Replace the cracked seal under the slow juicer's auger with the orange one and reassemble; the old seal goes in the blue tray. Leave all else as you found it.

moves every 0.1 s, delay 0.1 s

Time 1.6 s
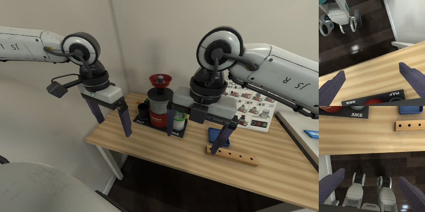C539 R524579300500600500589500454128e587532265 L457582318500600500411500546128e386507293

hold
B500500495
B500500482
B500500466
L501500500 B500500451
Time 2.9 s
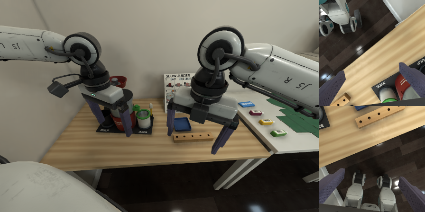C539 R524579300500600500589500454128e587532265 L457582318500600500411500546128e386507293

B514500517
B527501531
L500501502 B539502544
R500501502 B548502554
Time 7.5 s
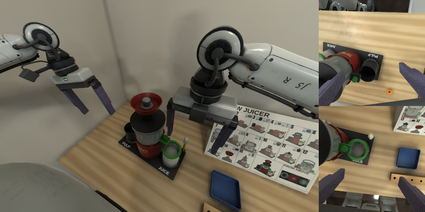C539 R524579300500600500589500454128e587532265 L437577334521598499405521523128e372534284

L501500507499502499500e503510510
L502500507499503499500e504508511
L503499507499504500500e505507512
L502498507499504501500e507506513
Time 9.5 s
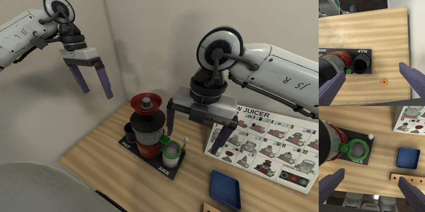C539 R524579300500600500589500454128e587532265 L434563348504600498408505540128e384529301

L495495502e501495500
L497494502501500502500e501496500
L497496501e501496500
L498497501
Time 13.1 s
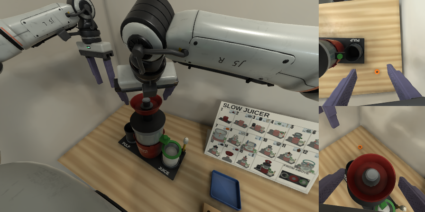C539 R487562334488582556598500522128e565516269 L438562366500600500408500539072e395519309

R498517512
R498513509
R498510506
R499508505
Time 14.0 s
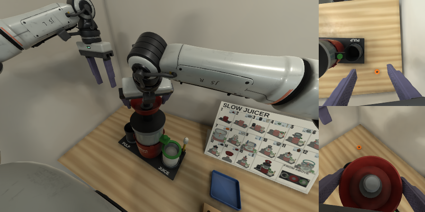C539 R486571340487582556598500522128e562522271 L438562366500600500408500539072e395519309

hold
hold
hold
hold
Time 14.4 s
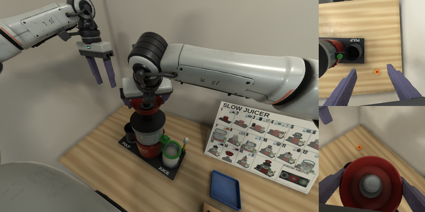C539 R486571340487582556597500522123e562522271 L438562366500600500408500539072e395519309

R500496500
R500490500500500500490
R500478500
R500465499
R501455498 L503500498
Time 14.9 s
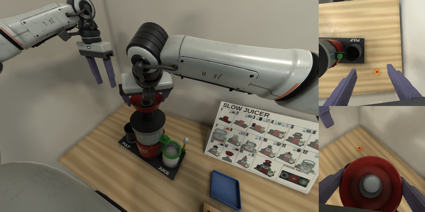C539 R486566340487582556597500522123e562519270 L438562366500600500408500539072e395519309

R504451496 L507500495
R513459488 L516500490
R527477476 L528500483e504494501
R537492468 L537499477e507493503
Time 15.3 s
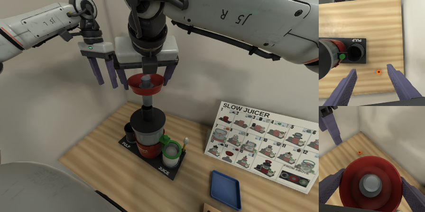C539 R490545336487582556597500522123e567509266 L443562362500600500408500539072e396518309

R540499465 L542499474e509492504
R540502464e545506484 L542502473e512491505
R540503464 L543503473e515490507
R540503464 L543504473e518490508
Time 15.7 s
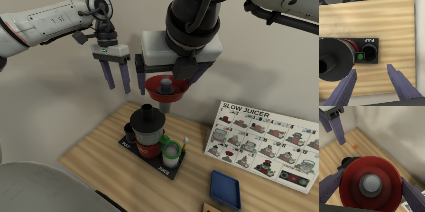C539 R505544322487581556597500523123e582510260 L459562352499600501408499539072e400515311

R540502464 L544505473e520489508
R540503463 L542505474e522490508
R540503464 L538505476e522491507
R540503464 L528507482e517494506
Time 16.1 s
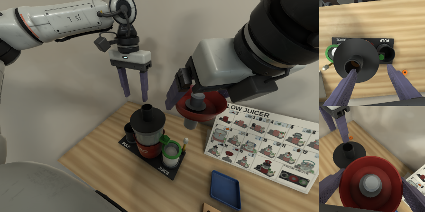C539 R525545304487581556597500523123e605515245 L480565339499600501408499539072e411509315

R540503464 L516509490e509498504
R539502464 L507507496
R539503464
R540503464
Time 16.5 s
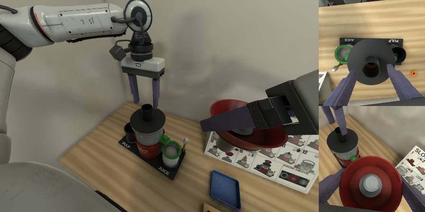C539 R541546290487582556597500523123e616519231 L486568335500600500408499539072e414508316

R540502464 L500500500
R540502464
R540503464
R540503463
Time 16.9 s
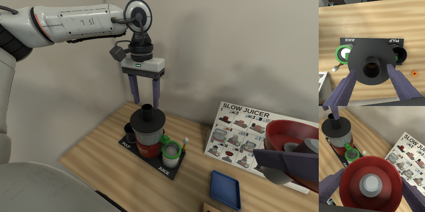C539 R560547272487582556597500523123e627531198 L486568335500600500408500539072e414509316

R540502463
R539502465
R536502468
R529501474
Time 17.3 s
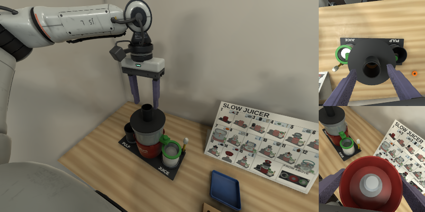C539 R576548257487582556597500523123e624536172 L486568335500600500408500539072e414509316

R519501483500501499500e484503468
R510501491e492504485
R504500497e498502496
hold
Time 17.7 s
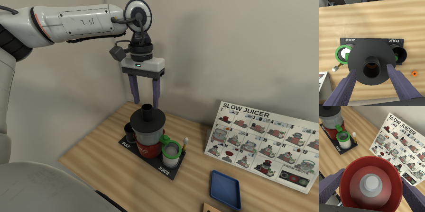C539 R585548249487582556598500522123e616538155 L486568335500600500408500539072e414508316

hold
L501505501
L501511501
L501521500
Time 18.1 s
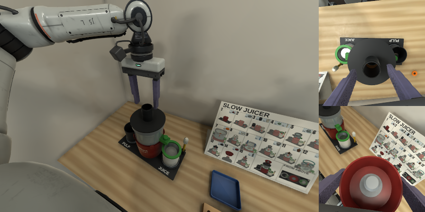C539 R585548249488582556598500522123e616538155 L487569335500600500408500539072e414509317

L500527500
L499526500
L500521500
L500515500
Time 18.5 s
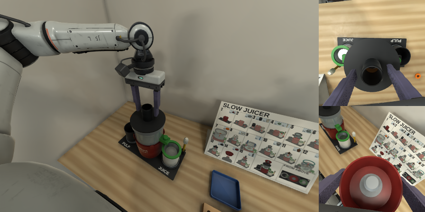C539 R585548249488582556598500522123e616538155 L487580335500600500408500539072e414514318

L500510500e499501500
hold
L500501500
L500500500
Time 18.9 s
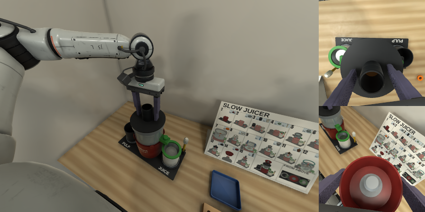C539 R585548249488582556598500522123e616538155 L487584335500600500408500539072e413514318

L500500500500500500463
hold
hold
hold
hold
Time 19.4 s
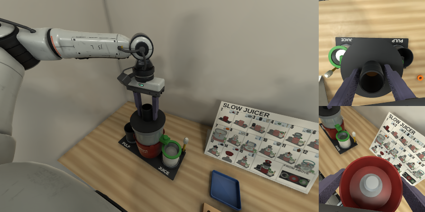C539 R585548249488582556598500522123e616538155 L487584335500600500408500539046e413514318

hold
L500500500500496500500
L500500500500490500500
L500500500500481500500
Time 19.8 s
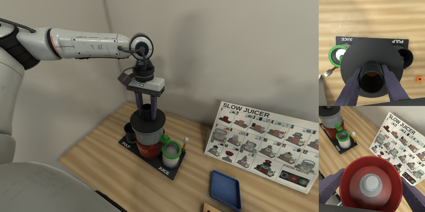C539 R585548249488582556598500522123e616538155 L487584335500600500407500536046e413514318

L499500501500470500500
L499500501500460500500e501494498
L499499501500453500500
L499499501500449500500e501492497
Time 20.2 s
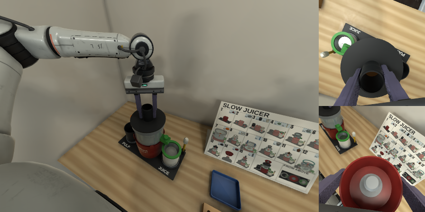C539 R585548249488582556598500522123e616538155 L487584335500600500403500477046e414512318

L499499501500448500500
L500499501500448500500
L500500501500448500500e503490496
L500500500500448500500
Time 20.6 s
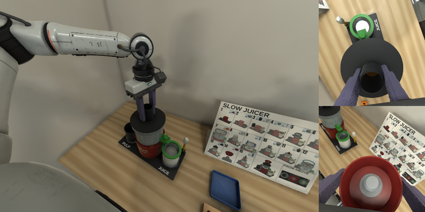C539 R585548249488582556598500522123e616538155 L487583335500600500449500414046e414508316

L500500501500449500500
L500500501500449500500
L500500501500448500500
L500500501500448500500e501499500
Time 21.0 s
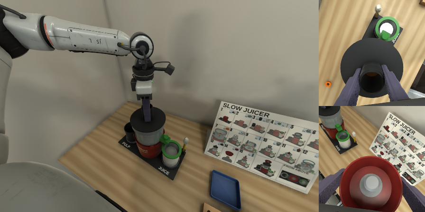C539 R585548249488582556598500522123e616538156 L487583335500600500527500404046e415506315

L500500501500448500500
L500500501500449500500e501500500
L500500501500449500500
L500500501500450500500
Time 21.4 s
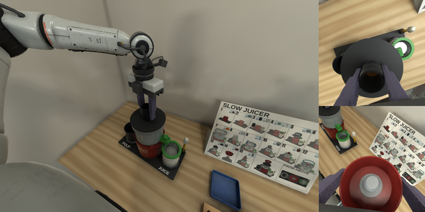C539 R585548249488582556598500522123e616538155 L487583335500600500582500443046e415505315

L500500501500454500500e500503502
L500500500499461500500
L499500500500470500500
L499498500500481501500
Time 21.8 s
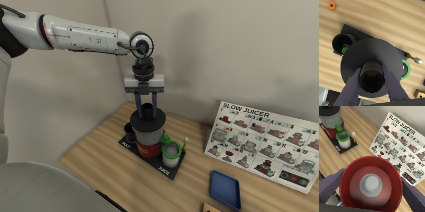C539 R585548249488582556598500522123e616538155 L487583335500600500599500510046e415505315

L500495500
L500494500500499500500
L500496500
hold
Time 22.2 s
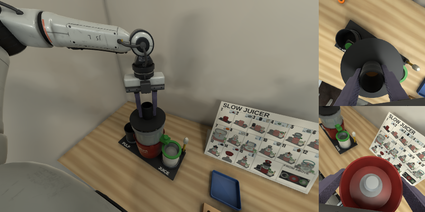C539 R585548249488582556598500522123e616538155 L487581335500600500599500517046e415505315

hold
L500493500
L501486501500501500500
L505482507500506500500
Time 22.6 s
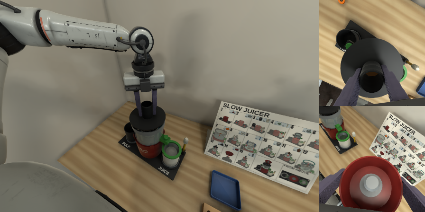C539 R585548249488582556598500522123e616538155 L487579335500600500599500517046e415504314

L508482513500513500500
L510486518500517500500
L510490520500518500500
L508493523500518500500
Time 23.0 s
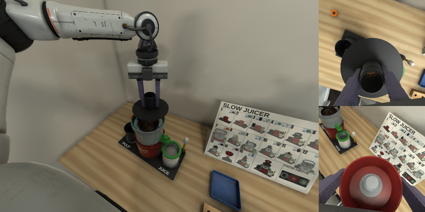C539 R585548249488582556598500522123e616538155 L491572343500600499600500493046e421503316

L506496525501518500500
L504498525501518500500
L504499525501518499500
L504499526501519499500
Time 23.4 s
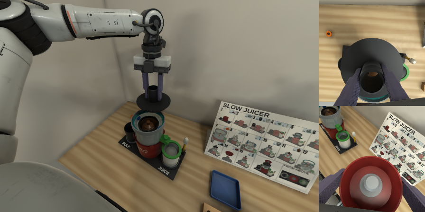C539 R585548249488582556598500522123e616538155 L493571352500600499595500468046e426505318

L503500526500519500500
L504501525500518500500
L504503525501518500500
L504506525501518500500
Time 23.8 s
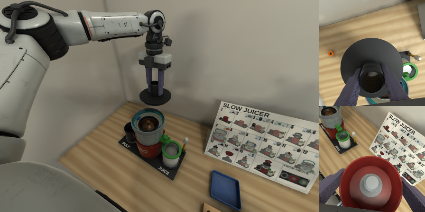C539 R585548249488582556598500522123e616538155 L495571365500600499580500440046e434509322

L503509523501518500500
L503512521501519500500
L503515520501519500500
L503518518500518500500
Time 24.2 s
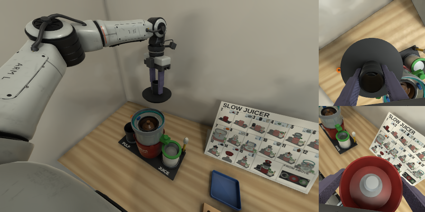C539 R585548249488582556598500522123e616538155 L496576374500600500562500421046e440513324

L502520516500518500500
L502521513501519500500
L502522511501518499500
L501527509500512499500
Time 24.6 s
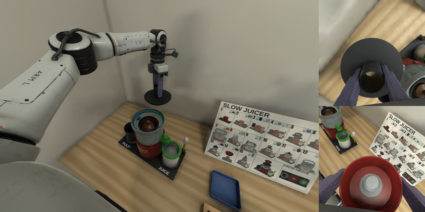C539 R585548249488582556598500522123e616538155 L498587381500600500534500406046e446521327

L501534507500506500500e505514503
L501543504e503516503
L500549501
L500553500
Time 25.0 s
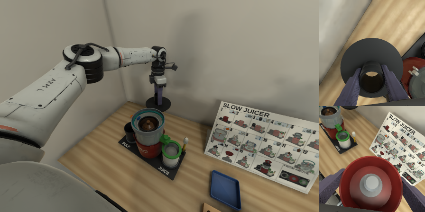C539 R585548249488582556598500522123e616537155 L498603383500600500529500404046e447526328

L499553500
L500553500
L500550500
L500542500
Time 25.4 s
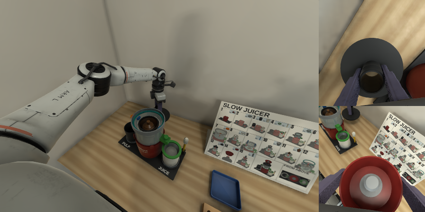C539 R585548249488582556598500522123e616538155 L498629383500600500529500404046e450542329

L500533500
L500522500
L500513500
L500505500
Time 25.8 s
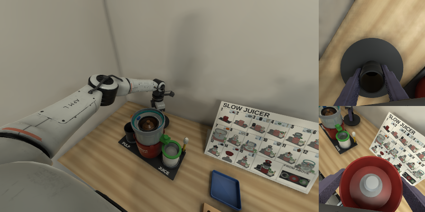C539 R585548249488582556598500522123e616538155 L498641383500600500529500404046e453548328

hold
hold
L500500500500500500526
hold
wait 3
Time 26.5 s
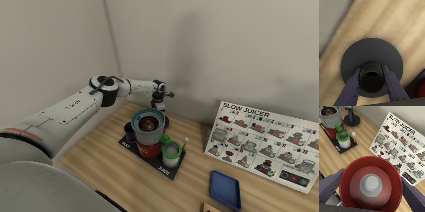C539 R585548249488582556598500522123e616538156 L498641383500600500529500404060e453549328

hold
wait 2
L500497500
L500492500
L500482500
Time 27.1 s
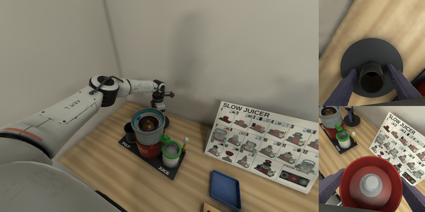C539 R585548249488582556598500522123e616538155 L498640383500600500529500404072e453548328

L500470499
L499460498
L499454497
L499452493500500500464e488470500
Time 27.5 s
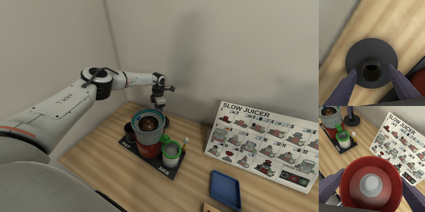C539 R585548249488582556598500522123e616538156 L498628383500600500529500404072e449541329

L498453489e486468498
L496454486
L496454484
L496454483
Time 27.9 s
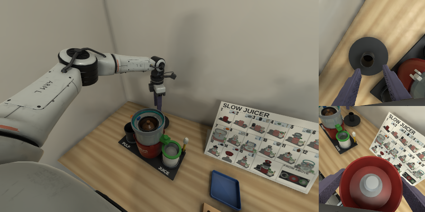C539 R585548249488582556598500522123e616538155 L497607379500600501529501404041e441527328

L496455481
L495458476
L493464469
L491472463
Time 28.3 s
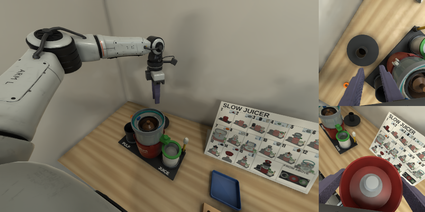C539 R585548249488582556598500522123e616538155 L494585368500600501529501404036e431515324

L490481457
L490489454e475490489
L490496452e477494490
L491505456e480499492
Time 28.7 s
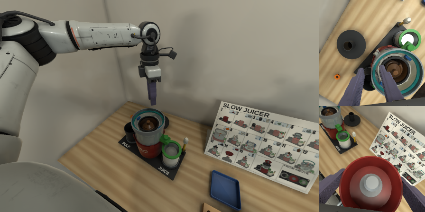C539 R585548249487582556598500522123e616538155 L490577351500600502529501404036e421511320

L492516465e485503495
L495520477
L498517490498500500500
L499511497
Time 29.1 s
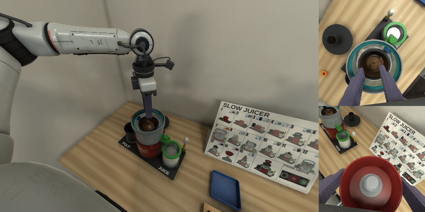C539 R585548249488582556598500522123e616538156 L487583335500600501529501404036e414512318

L500505499
hold
hold
L500506501
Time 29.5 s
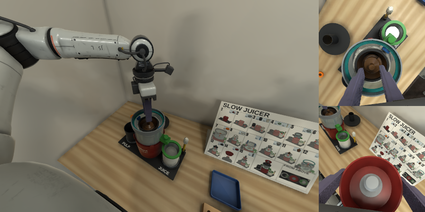C539 R585548249488582556598500522123e616538155 L487585335500600500529500404036e414513318

L500512501
L500517500
L500519500
L500516500
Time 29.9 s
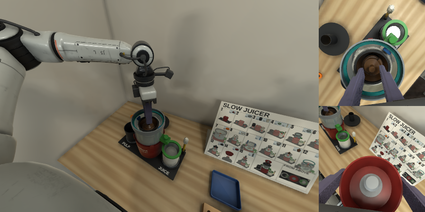C539 R585548249488582556598500522123e616538155 L487591335500600500529500404036e414516319

L500511500
L500506500
hold
hold
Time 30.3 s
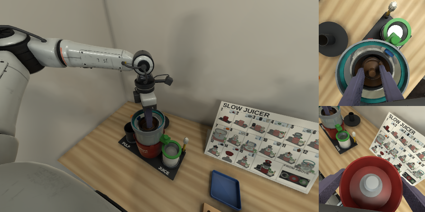C539 R585548249488582556598500522123e616538155 L487595335500600500529500404036e414517320

L500500500500500500473
hold
hold
hold
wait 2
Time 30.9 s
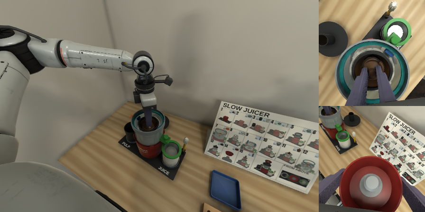C539 R585548249488582556598500522123e616538155 L487595335500600500529500404015e414517320

L500499500
L500493500
L501485500
L501472500
